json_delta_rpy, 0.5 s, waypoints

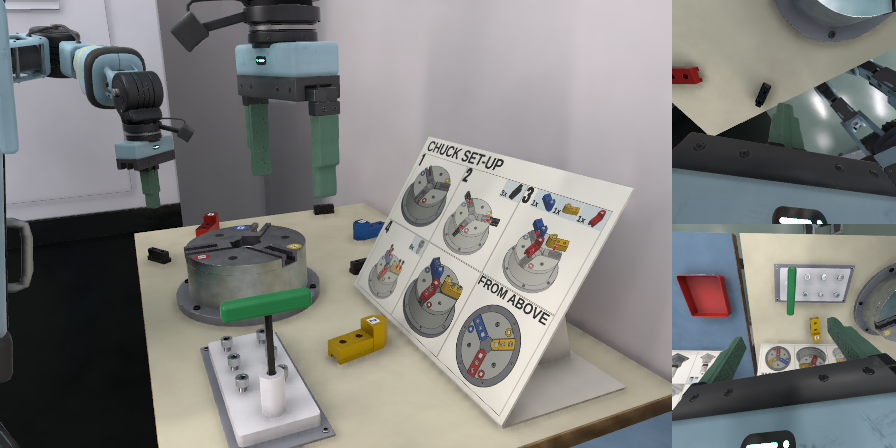R 312 -387 300, 0 0 -100, 0 100 0, 110. L 337 183 144, 0 0 -100, -82 -57 0, 0. Base. Camera 51 -832 413, 55 78 -31, 81 -58 -2

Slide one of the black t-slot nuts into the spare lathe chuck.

{"right": {"position": {"x": 0.0, "y": -0.3, "z": -0.1}}, "left": {"position": {"x": 4.7, "y": 16.4, "z": -30.0}, "rotation": {"roll": 0.1, "pitch": 0.0, "yaw": -3.7}, "grip": 0.25}, "base": {"forward": 0.0, "left": -0.2, "turn_left": 0.0}}
